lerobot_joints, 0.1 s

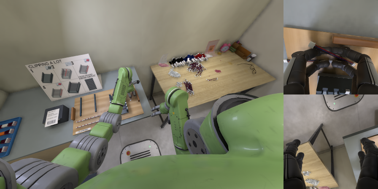R joints 5 -65 71 117 109 159 32, 282 -220 112, 9 -3 -100, 29 96 0, 126, tips 18 -79 144, 18 78 144, -18 78 144, -18 -78 144. L joints -26 29 12 66 135 132 167, 553 -42 12, 1 -6 -100, -99 -15 0, 0, tips 18 7 129, 18 -5 129, -18 -9 131, -18 10 131. Torso joints 678. Base. Camera 99 -19 710, 51 -13 -85, -25 -97 0
{"right_j1.pos": 4.7, "right_j2.pos": -65.4, "right_j3.pos": 71.1, "right_j4.pos": 116.6, "right_j5.pos": 109.0, "right_j6.pos": 159.0, "right_j7.pos": 31.7, "right_grip.pos": 100, "right_thumb_x.pos": 18.4, "right_thumb_y.pos": -78.7, "right_thumb_z.pos": 144.2, "right_index_x.pos": 18.4, "right_index_y.pos": 78.3, "right_index_z.pos": 144.4, "right_middle_x.pos": -18.4, "right_middle_y.pos": 78.3, "right_middle_z.pos": 144.4, "right_ring_x.pos": -18.4, "right_ring_y.pos": -78.3, "right_ring_z.pos": 144.4, "left_j1.pos": -25.5, "left_j2.pos": 28.7, "left_j3.pos": 11.5, "left_j4.pos": 66.4, "left_j5.pos": 134.7, "left_j6.pos": 131.8, "left_j7.pos": 166.7, "left_grip.pos": 0, "left_thumb_x.pos": 18.4, "left_thumb_y.pos": 6.7, "left_thumb_z.pos": 129.2, "left_index_x.pos": 18.4, "left_index_y.pos": -5.0, "left_index_z.pos": 129.2, "left_middle_x.pos": -18.4, "left_middle_y.pos": -9.3, "left_middle_z.pos": 131.3, "left_ring_x.pos": -18.4, "left_ring_y.pos": 9.9, "left_ring_z.pos": 131.1, "t1.pos": 677.8, "forward.pos": 0.0, "left.pos": 0.0, "turn_left.pos": 0.0}

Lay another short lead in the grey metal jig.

{"right_j1.pos": 4.7, "right_j2.pos": -65.4, "right_j3.pos": 71.1, "right_j4.pos": 116.7, "right_j5.pos": 109.0, "right_j6.pos": 159.0, "right_j7.pos": 31.7, "right_grip.pos": 100, "right_thumb_x.pos": 18.4, "right_thumb_y.pos": -79.1, "right_thumb_z.pos": 143.9, "right_index_x.pos": 18.4, "right_index_y.pos": 78.6, "right_index_z.pos": 144.2, "right_middle_x.pos": -18.4, "right_middle_y.pos": 78.6, "right_middle_z.pos": 144.2, "right_ring_x.pos": -18.4, "right_ring_y.pos": -78.7, "right_ring_z.pos": 144.2, "left_j1.pos": -25.5, "left_j2.pos": 28.6, "left_j3.pos": 11.5, "left_j4.pos": 66.4, "left_j5.pos": 134.7, "left_j6.pos": 131.8, "left_j7.pos": 166.7, "left_grip.pos": 2, "left_thumb_x.pos": 18.4, "left_thumb_y.pos": 11.2, "left_thumb_z.pos": 130.2, "left_index_x.pos": 18.4, "left_index_y.pos": -10.5, "left_index_z.pos": 129.7, "left_middle_x.pos": -18.4, "left_middle_y.pos": -10.8, "left_middle_z.pos": 129.8, "left_ring_x.pos": -18.4, "left_ring_y.pos": 10.4, "left_ring_z.pos": 129.6, "t1.pos": 677.8, "forward.pos": 0.0, "left.pos": 0.0, "turn_left.pos": 0.0}
